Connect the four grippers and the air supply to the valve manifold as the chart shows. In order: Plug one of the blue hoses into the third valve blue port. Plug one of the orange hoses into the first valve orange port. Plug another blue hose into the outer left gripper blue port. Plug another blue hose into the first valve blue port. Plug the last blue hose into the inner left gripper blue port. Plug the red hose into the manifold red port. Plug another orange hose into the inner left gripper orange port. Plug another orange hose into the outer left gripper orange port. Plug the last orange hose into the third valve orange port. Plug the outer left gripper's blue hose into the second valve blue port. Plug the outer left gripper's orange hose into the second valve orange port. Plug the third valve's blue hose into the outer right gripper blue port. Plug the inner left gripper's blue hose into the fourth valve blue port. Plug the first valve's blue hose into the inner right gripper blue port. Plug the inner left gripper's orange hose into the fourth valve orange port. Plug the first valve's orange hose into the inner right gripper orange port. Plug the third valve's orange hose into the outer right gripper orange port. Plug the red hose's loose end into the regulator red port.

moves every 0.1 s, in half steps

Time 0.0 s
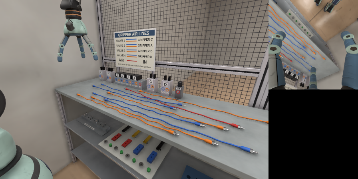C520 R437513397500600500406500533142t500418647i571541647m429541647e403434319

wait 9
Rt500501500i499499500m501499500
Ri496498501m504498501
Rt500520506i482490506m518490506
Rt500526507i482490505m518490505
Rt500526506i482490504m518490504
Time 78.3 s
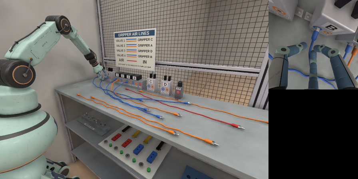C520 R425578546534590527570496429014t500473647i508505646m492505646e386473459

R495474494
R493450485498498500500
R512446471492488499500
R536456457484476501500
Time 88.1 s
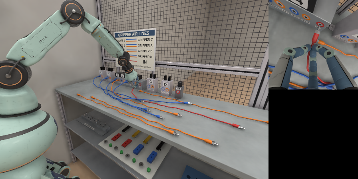C520 R500577481529586541574507433001t500486647i507501649m496502648e423466425

R502502504
R503506506
R505506506
R504504504
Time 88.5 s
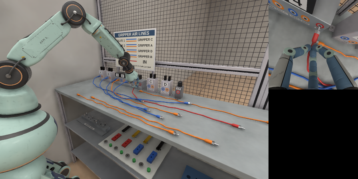C520 R501578483529586541574507433001t500486647i507501649m496502648e424467426

R502504502
R504504502
R506502504
R503500506
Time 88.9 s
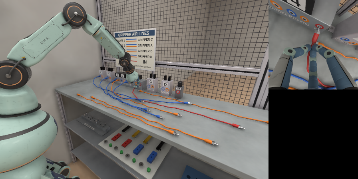C520 R502578483529586541574507433001t500486647i507501649m496502648e425468426

R502498504
hold
hold
hold
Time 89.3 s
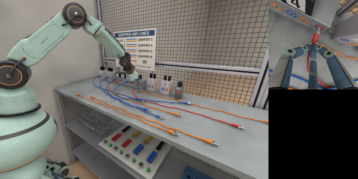C520 R502578484529586541574507433001t500486647i506501649m496502648e425468426

R505500506
R509500513
R511500515t500515492i475489483m521488485
R513500517t500518490i472487479m524486481
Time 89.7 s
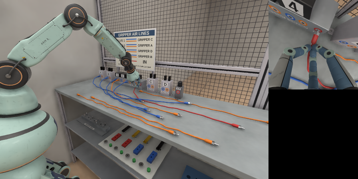C520 R503578485529586541574507434000t500486647i506501649m496502648e426469427

R512500519t500520489i469485476m527485478
R514500519t500523487i466484472m530483474
R511500517500502500500t500525484i464482468m532482470
R507500511t500527482i462481464m535480466
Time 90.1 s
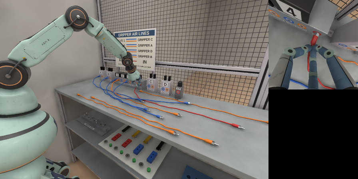C520 R504578487528587541574507433000t500486647i506500649m497501648e426471428

R502500504
R498502498
R495502494
R493502489
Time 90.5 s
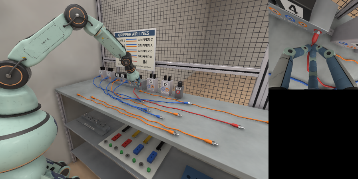C520 R503578486529586541574507433000t500486646i506500649m497501647e426469427

R495504492
Rt500525484i464483468m532482470
Rt500527483i462481464m534481467
hold
Rt500510494i476489482m520489484
Rt500487500i506507500m493505500
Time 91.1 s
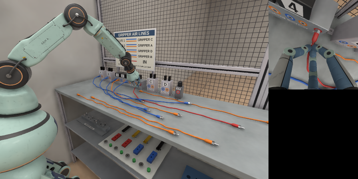C520 R503578485529586541574507433000t500486647i506500649m497501648e425469427

Rm493505501
Ri503506499m495504499
Ri499501498m497501500
hold
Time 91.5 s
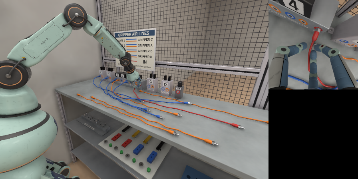C520 R503578485529587541574507433015t500473647i509505647m492505646e425469427

hold
hold
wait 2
R494476496
R487452487500498500500
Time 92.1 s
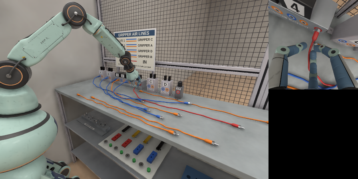C520 R502575484529586541574507433015t500473647i509505646m491505647e424467426

R472444478500486498500
R456454470498474498500
R445474467498464498500
R438496469498456498500
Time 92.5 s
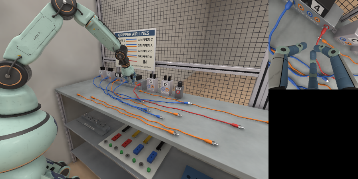C520 R493567479523586545585505447015t500473647i509505646m491505647e418458420

R438506471498452496500
R438508469498452496500
R436508469498452498500
R436506469498452498500
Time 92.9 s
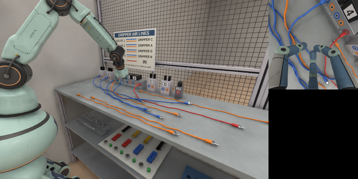C520 R477568471507586550599501484015t500473647i509505646m491505647e415454416

R438508471496452498500
R436508471496452496500
R436510471498452496500
R436512471498452498500
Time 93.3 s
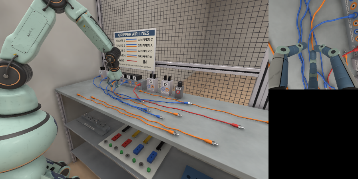C520 R462570465492587548598497520015t500473647i509505646m491505647e412452414

R436512471498452498500
R436512471498452498500
R438514471496452498500
R438516471496452496500
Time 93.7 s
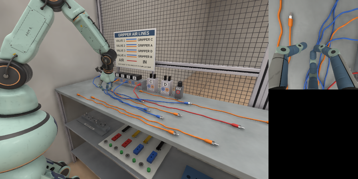C520 R448573458478589541584495554015t500473647i509505646m491505647e410450413

R438514473498454496500
R440514475498456498500
R453512480498466498500
R467508485498476498500
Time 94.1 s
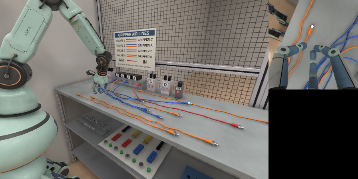C520 R436576453470590533564494576015t500473647i509505646m491505647e408449414

R483504493498486500500
hold
hold
R492518505494500496500
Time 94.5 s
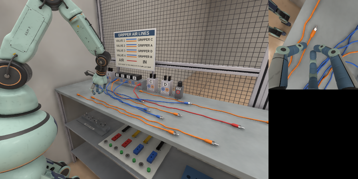C520 R434577453469590530561495579015t500473647i509505646m491505647e408449414

R481536512491500489500
R479542514491500489500
R485542511495500492500
R492536503497500494500
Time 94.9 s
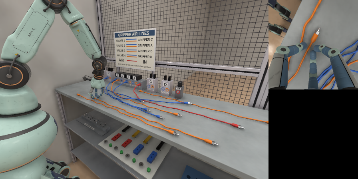C520 R431586455475594525561495579015t500473647i509505646m491505647e408451419

R498528500
R500516500
Rm498501501
Rt500499502m496501502
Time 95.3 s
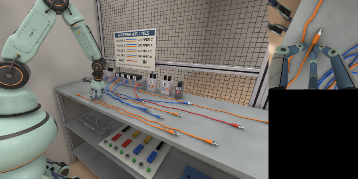C520 R430588455476594524561496579013t500475645i509505646m493505646e409452420

Rm495501503
Rt500500501i498499500m500499501
Rt500504501i496498500m502497501
Rm503497501
Ri495498500
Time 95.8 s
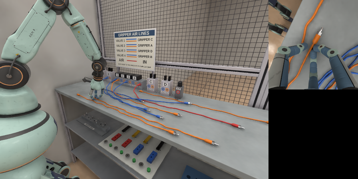C520 R430587454475594524561496579010t500477646i508504648m495504647e409452420

Rt500505500i494497499m504497500
Rt500505500i492497499m504497500
Rt500505500
Rt500504500
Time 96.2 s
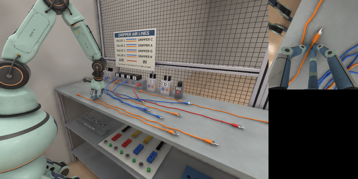C520 R431588455476594524561496579005t500481646i509502650m497501647e409452420

R498510504t500505500
Rt500505500
Rt500505500
Rt500506500i491498496
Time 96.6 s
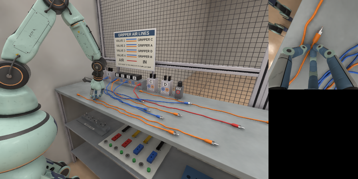C520 R431587454476594524561495579003t500484647i508502650m497502648e409452420

Rt500503499i490497495m503498498
R500508506t500513494i477489485m517489488
R500504506t500522487i465482472m528483475
R500496506t500528482i459479462m535480466
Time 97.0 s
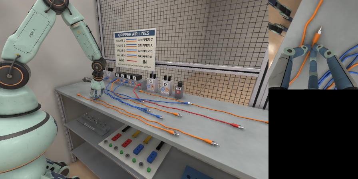C520 R430587455476594524561495579001t500485647i507501650m498501647e409452420

R500486502m534480466
R500474500t500523486i464482469m531482472
R500466500t500517491i470486478m524486481
R500464500t500513494i476489484m519489487
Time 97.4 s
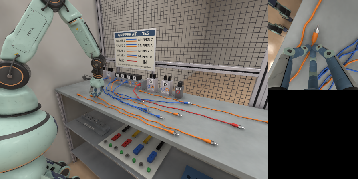C520 R430582455476594524561495579000t500486646i507501650m498501647e406449418

R500466500
R500478500
R500492500
hold
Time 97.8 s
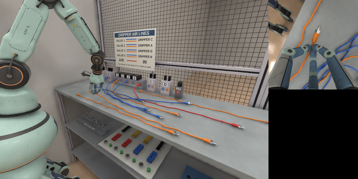C520 R430577455476594525561495579001t500485647i507501650m497501648e402447415

hold
R496488520498510498500
R492476544494520496500
R489466561491528491500
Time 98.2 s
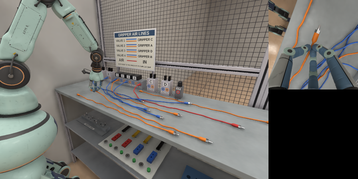C520 R430575460479595524566495575001t500485647i507501650m497501648e399446416

R488462573491534491500
R487462579493538491500
R487466579493540491500
R488472577495542492500
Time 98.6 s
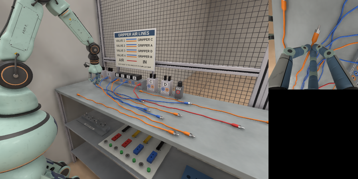C520 R428566479494598521586494551001t500485647i508501650m498501648e391444418

R488476575497542492500
R488484573499542494500
R490492569502542494500
R490498567504542494500
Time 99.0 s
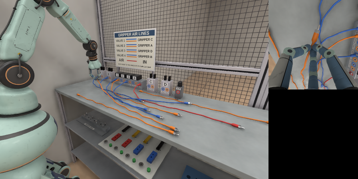C520 R426563495506598520597489522001t500485647i508501650m498501648e389445424

R488500567504542496500
R488504567506542497500
R489508565508542497500
R488510567512542497500t500515492i474488482m520488484
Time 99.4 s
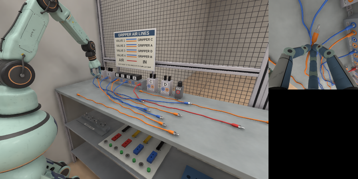C520 R424564509515597521599487490001t500486647i508501650m498501648e388449432

R490512567514540497500
R490516567514540497500
R491518565514540499500t500517490i470487478m523486481
R493520562514540499500t500520489i467485475m526485478
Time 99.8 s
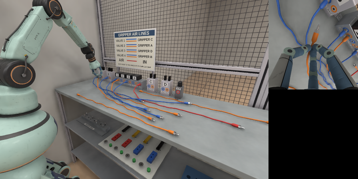C520 R422568524524594525591488459000t500486646i508501650m498501647e387455441

R499524556514540499500t500522487i465483471m529483474
R506528549516540499500t500525485i462482467m531482471
R513530541516536501500t500527483i460481463m534480467
R514526529512528501500
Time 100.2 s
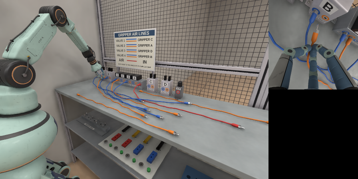C520 R424573534530592527577493437000t500486646i508500650m498501647e386463450

R512520519508522501500t500524485i462482466m531482470
R507510509t500522487i465484470m529483474
R502504502t500516492i471488480m522487483
Rt500513494i475490484m518490487
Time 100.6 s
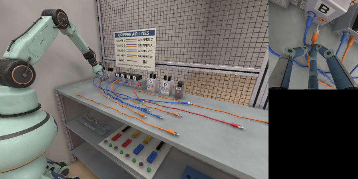C520 R425576537532591527571496430000t500486647i508500650m498501647e387466453

hold
hold
R512502505500504500500
R521506510500506500500
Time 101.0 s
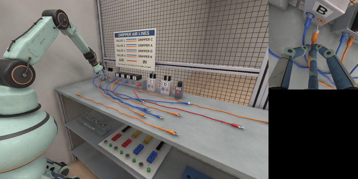C520 R426576537533591527570496429000t500485647i508501650m498501647e387466454

R515506507
hold
hold
hold
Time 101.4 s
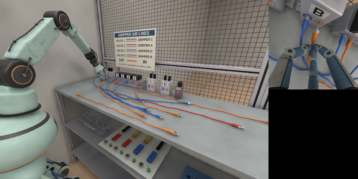C520 R428577538533591526569496428000t500485647i508501650m498501647e388468454

hold
R502504504
R503508506
R506506504
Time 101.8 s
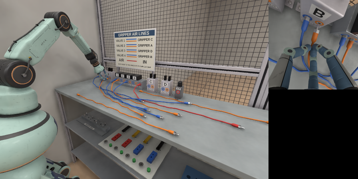C520 R429578539533591526569496428000t500485647i508501650m498501647e388469455

R506504504
R504504502
R504504502
R503502506
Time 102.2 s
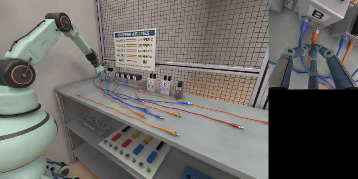C520 R430578539533591526569496428001t500485647i508501650m498501647e389470456

R503500506
R504498504
hold
Rt500515492i473489482m520488485
Rt500517490i470487478m523486481
Rt500521487i466484472m527484476
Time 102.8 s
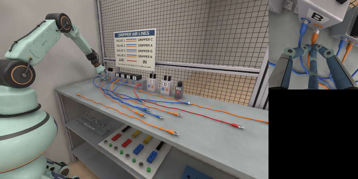C520 R430578540533591526569495428000t500486647i508501650m498501647e389470456

R503500506t500523485i463483468m530482472
R509500513t500526484i461481465m532481469
R511500515t500527483i460481463m533480467
R513500517
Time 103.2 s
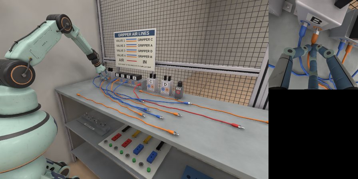C520 R431578541533591526569495428000t500486646i508500650m498501647e390472457

R514500519500500500500
R516500519
R514500519
R509502511
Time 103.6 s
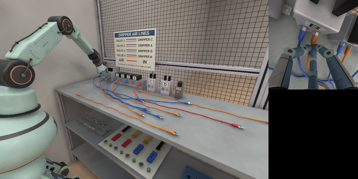C520 R432578543533591525569495428000t500486646i508500649m498501647e390474458

R504502504t500526483
R500502498
R497502494
R495502492
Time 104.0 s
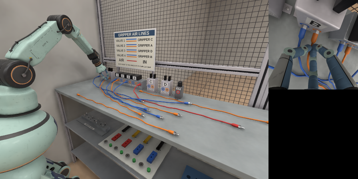C520 R432578542533591526569495428000t500486646i508500649m499501647e390472457

R495502492
Rt500524485i462483467m531482470
Rt500525484i461482465m532481469
R498502496t500527483i460481463m533481467
